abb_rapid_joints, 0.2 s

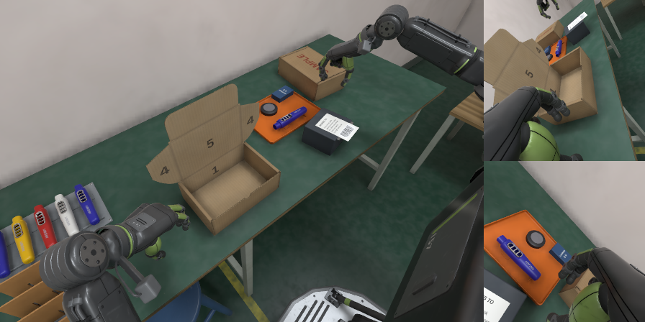R joints 24 76 -11 93 75 -69 5, 477 -502 925, -1 -1 -100, 100 3 -1, 49, tips 15 15 124, 24 79 125, 7 79 126, -10 40 66, -22 39 60. L joints 39 30 -13 96 78 -98 -47, 483 178 898, 7 -13 -99, -17 98 -14, 55, tips 15 -12 124, 24 -82 126, 6 -82 125, -10 -41 66, -22 -39 60. Torso joints 358. Base. Camera 199 261 1445, 43 -47 -77, -77 -64 -3
T_ROB_R: MoveAbsJ [24.3,76.4,-10.6,93.5,74.7,-68.7,4.5], vmax, fine, tool0;
T_ROB_R: g_MoveTo 49.5;
T_ROB_R: Set_thumb [14.8,14.5,124.4];
T_ROB_R: Set_index [23.6,79.0,125.3];
T_ROB_R: Set_middle [6.6,79.0,125.6];
T_ROB_R: Set_ring [-10.1,40.4,66.4];
T_ROB_R: Set_little [-21.6,38.7,59.9];
T_ROB_L: MoveAbsJ [39.4,29.6,-12.9,96.1,78.2,-98.0,-47.5], vmax, fine, tool0;
T_ROB_L: g_MoveTo 55.2;
T_ROB_L: Set_thumb [14.7,-11.9,124.3];
T_ROB_L: Set_index [24.0,-82.0,125.5];
T_ROB_L: Set_middle [6.3,-82.3,125.1];
T_ROB_L: Set_ring [-9.7,-40.7,65.7];
T_ROB_L: Set_little [-21.6,-38.7,59.8];
Set_torso [357.7];
Set_base [0.0,0.0,0.0];

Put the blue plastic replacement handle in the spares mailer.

T_ROB_R: MoveAbsJ [24.2,76.6,-10.5,93.8,74.6,-68.6,4.8], vmax, fine, tool0;
T_ROB_R: g_MoveTo 49.9;
T_ROB_R: Set_thumb [14.9,14.4,124.4];
T_ROB_R: Set_index [23.6,79.2,125.3];
T_ROB_R: Set_middle [6.6,79.1,125.6];
T_ROB_R: Set_ring [-10.1,40.5,66.5];
T_ROB_R: Set_little [-21.4,38.7,59.9];
T_ROB_L: MoveAbsJ [39.3,29.7,-12.8,96.2,78.3,-98.0,-47.6], vmax, fine, tool0;
T_ROB_L: g_MoveTo 55.4;
T_ROB_L: Set_thumb [14.8,-12.0,123.8];
T_ROB_L: Set_index [24.1,-81.8,125.5];
T_ROB_L: Set_middle [6.4,-82.1,125.1];
T_ROB_L: Set_little [-21.4,-38.6,59.8];
Set_base [1.6,-19.5,5.1];
